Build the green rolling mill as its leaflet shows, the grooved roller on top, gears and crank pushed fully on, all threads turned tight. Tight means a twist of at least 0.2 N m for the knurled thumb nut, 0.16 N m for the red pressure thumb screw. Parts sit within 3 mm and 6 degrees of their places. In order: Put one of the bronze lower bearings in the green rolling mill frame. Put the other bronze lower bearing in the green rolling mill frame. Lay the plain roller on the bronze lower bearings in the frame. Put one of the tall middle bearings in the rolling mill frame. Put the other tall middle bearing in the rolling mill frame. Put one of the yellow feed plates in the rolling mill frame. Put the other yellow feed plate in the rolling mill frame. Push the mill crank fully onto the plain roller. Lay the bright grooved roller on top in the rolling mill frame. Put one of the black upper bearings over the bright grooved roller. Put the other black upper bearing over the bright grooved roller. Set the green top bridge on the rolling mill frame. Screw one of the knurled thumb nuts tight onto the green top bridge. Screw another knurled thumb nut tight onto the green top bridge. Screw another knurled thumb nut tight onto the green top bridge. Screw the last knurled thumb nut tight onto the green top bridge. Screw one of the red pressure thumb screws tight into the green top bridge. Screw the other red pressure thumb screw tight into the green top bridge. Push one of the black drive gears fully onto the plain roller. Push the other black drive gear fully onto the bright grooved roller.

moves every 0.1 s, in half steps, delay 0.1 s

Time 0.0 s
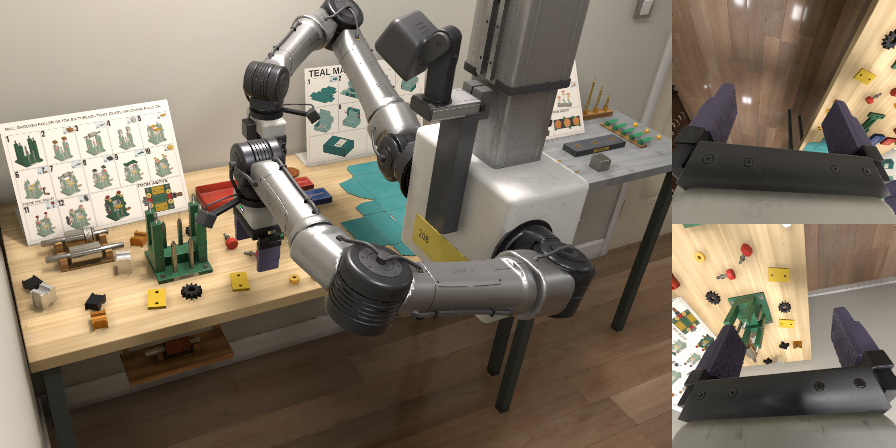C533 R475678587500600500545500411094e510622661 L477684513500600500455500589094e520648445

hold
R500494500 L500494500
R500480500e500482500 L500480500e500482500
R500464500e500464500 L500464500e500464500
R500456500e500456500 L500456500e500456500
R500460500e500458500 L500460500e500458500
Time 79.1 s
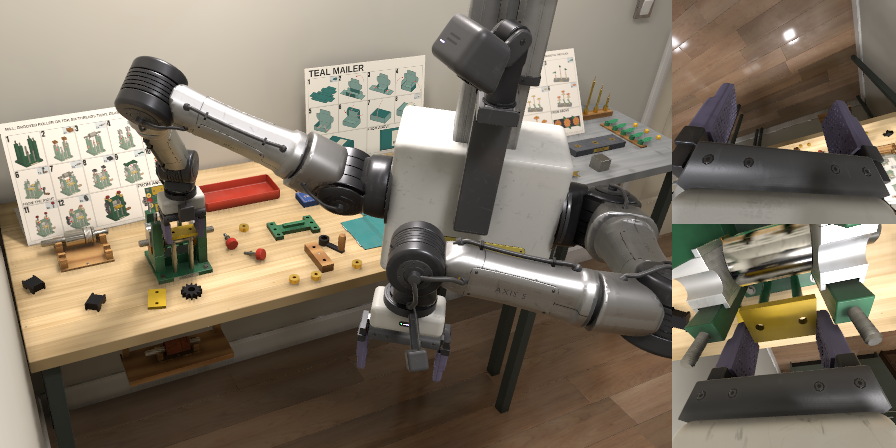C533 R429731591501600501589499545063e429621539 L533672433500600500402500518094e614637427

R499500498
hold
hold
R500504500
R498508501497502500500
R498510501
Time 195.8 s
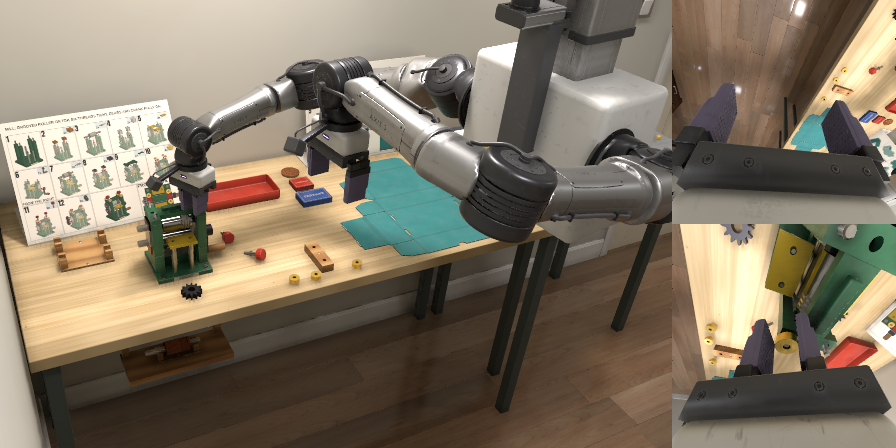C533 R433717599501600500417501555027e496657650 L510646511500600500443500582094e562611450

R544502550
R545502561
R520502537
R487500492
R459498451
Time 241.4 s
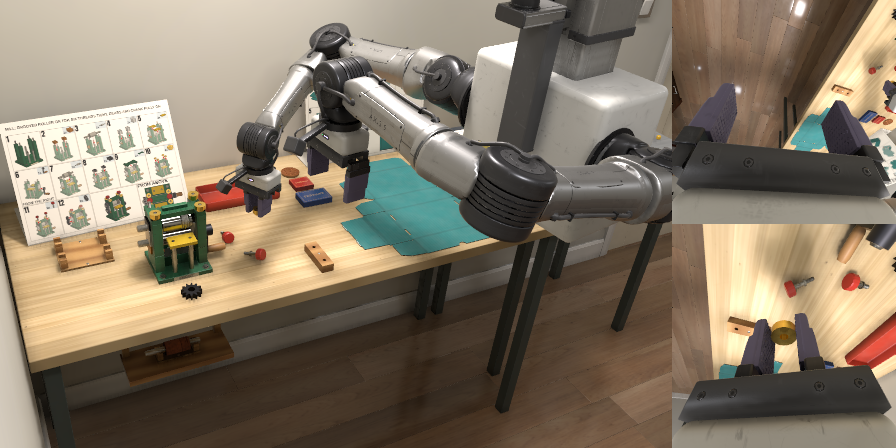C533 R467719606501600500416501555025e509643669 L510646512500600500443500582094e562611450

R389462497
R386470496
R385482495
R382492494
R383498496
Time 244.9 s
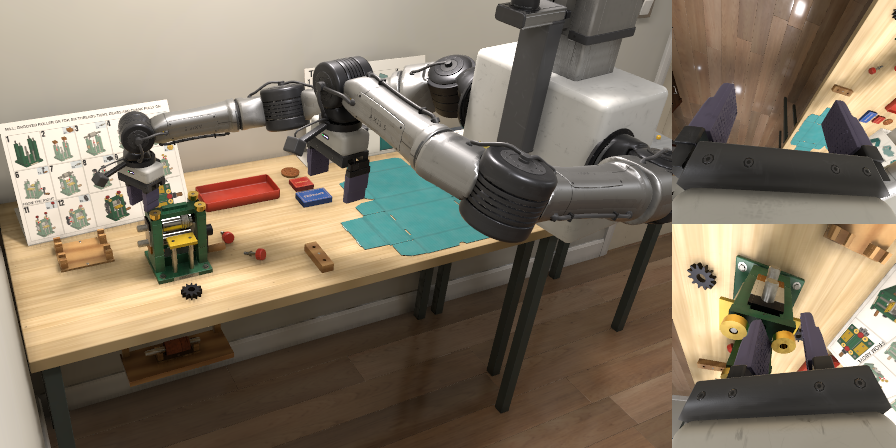C533 R404717600501600500416500555035e483659620 L510646512500600500443500582094e562611450

R521500509
R542500554
R541502559499500498500
R516502535
R480500490
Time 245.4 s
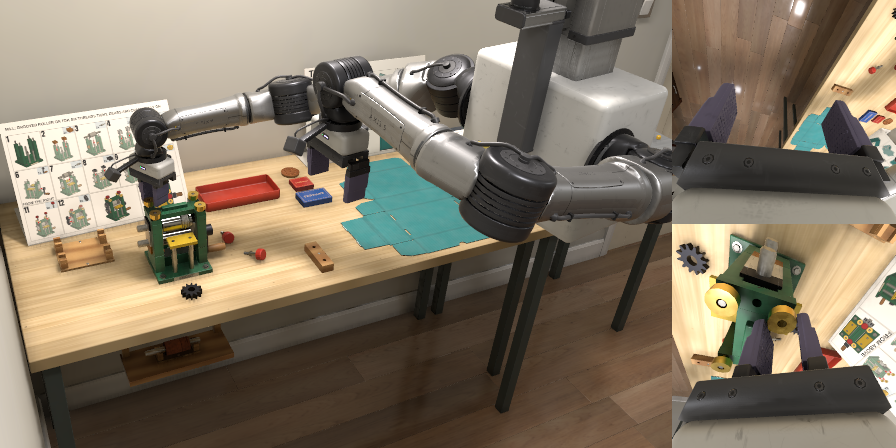C533 R410717607500600500416500555028e487660631 L510646512500600500443500582094e562611450

R455498449
R459498441
R487496465
R521500512
R546502556
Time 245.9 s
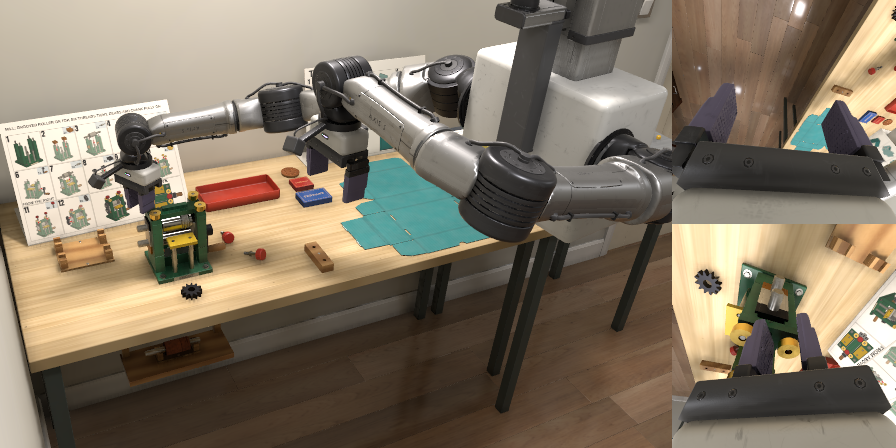C533 R405717598501600500416500554029e483659617 L509646512500600500443500582094e562611450

R539502561
R516502535
R481500487
R454498447
R459498441
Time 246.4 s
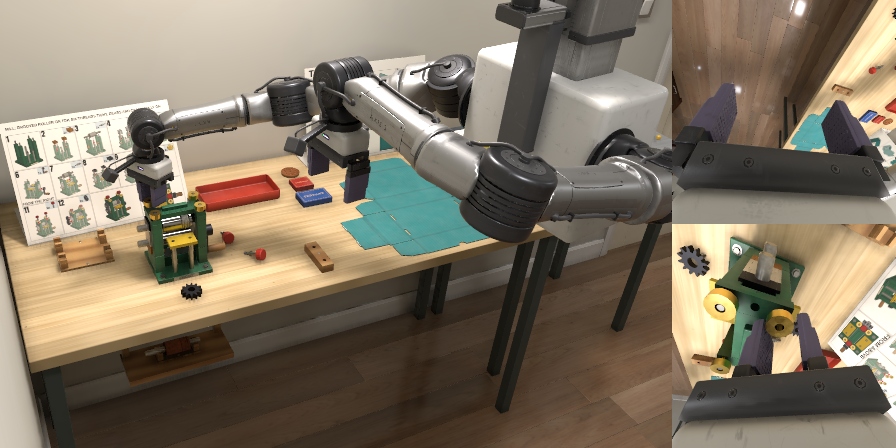C533 R408717605501600500416501554030e486660628 L510646512500600500443500582094e562611450

R486496463
R519500513
R546502556
R540502562
R516502535
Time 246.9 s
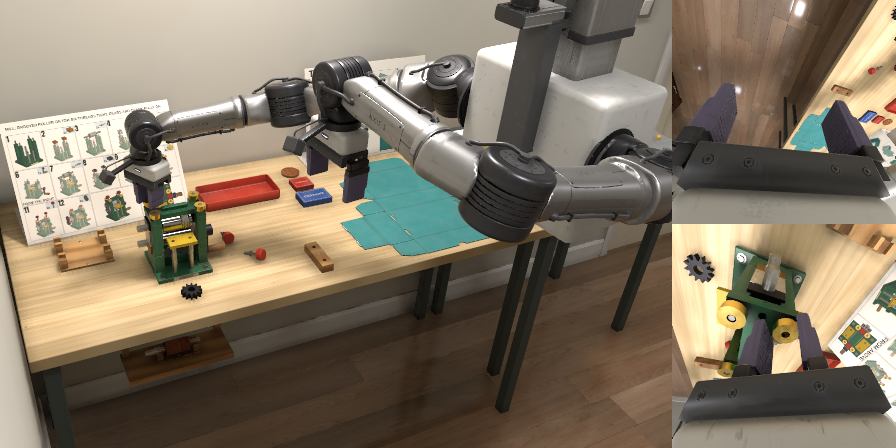C533 R409717606500600501416500555029e486660627 L509646512500600500443500582094e562611450

R481500487
R453498445
R459498441
R487496465
R521500515
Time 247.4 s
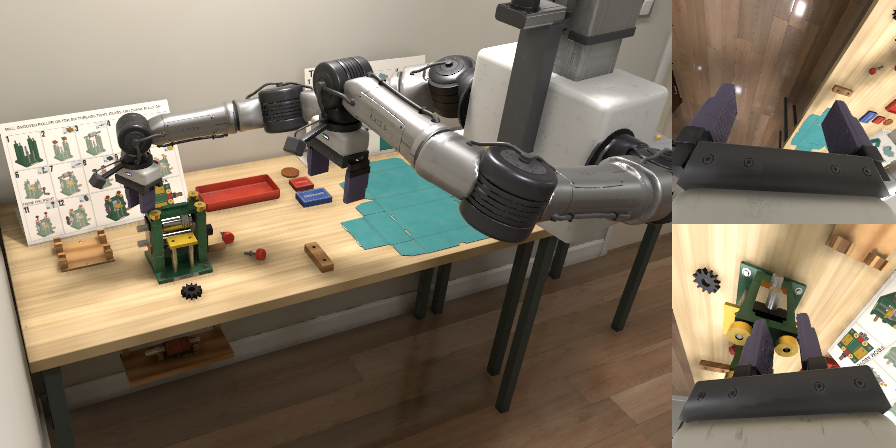C533 R404717598501600500416501554028e483659617 L509646511500600500443500582094e562611450

R544502554
R540502558
R516502535
R480500490
R454498447
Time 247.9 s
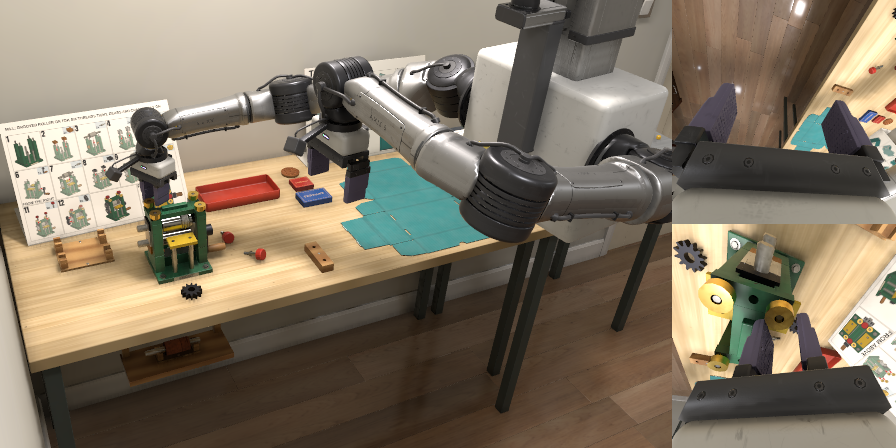C533 R410717608501600500416500555029e487660631 L510646512500600500443500582094e562611450

R459498441
R486496463
R521500512
R544502554
R539502561
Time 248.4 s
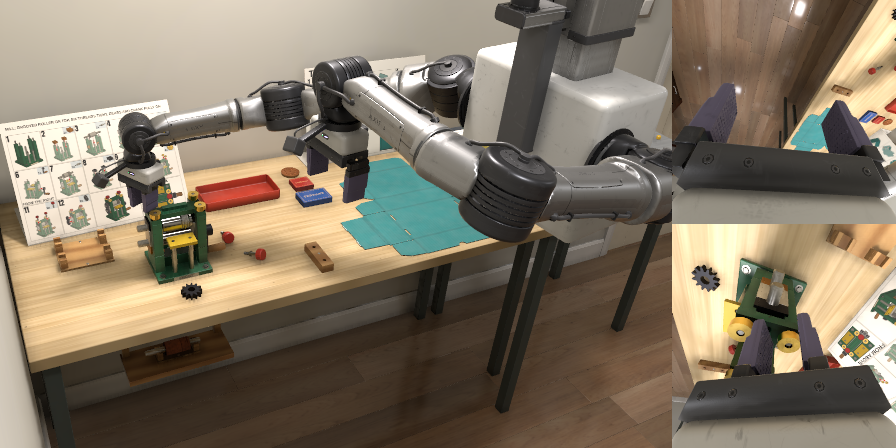C533 R406717601500600500416500554029e484659621 L509646512500600500443500582094e562611450

R516502535
R481500487
R454498447
R459498441
R486496463
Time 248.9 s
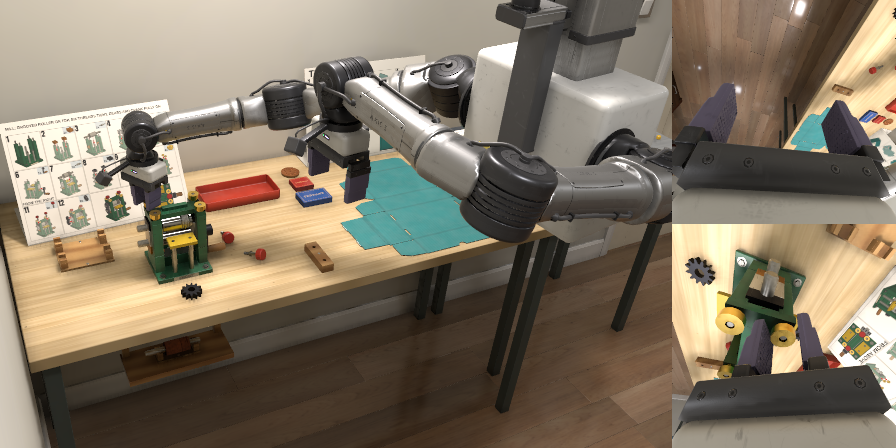C533 R405717600501600500416501554029e484659622 L510646512500600500443500582094e562611450

R519500513
R546502556
R541502559
R516502535
R479500488
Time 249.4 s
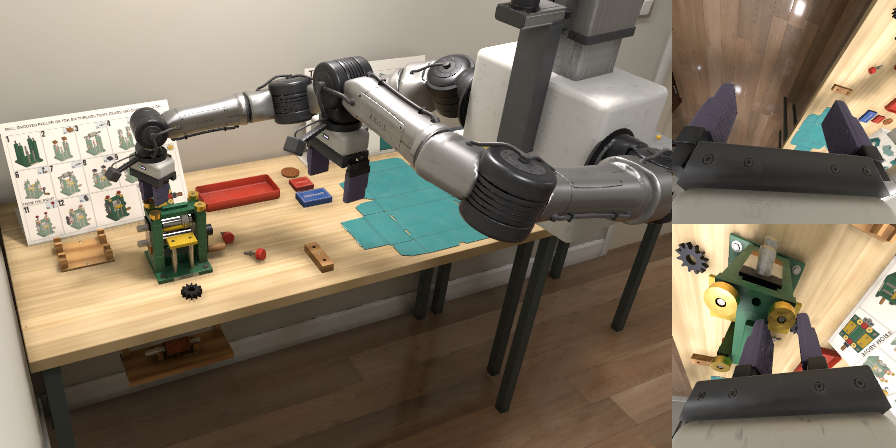C533 R410717608500600501416500555028e487660631 L510646512500600500443500582094e562611450

R454498447
R466498453
R497496492
R516498523
R515500517
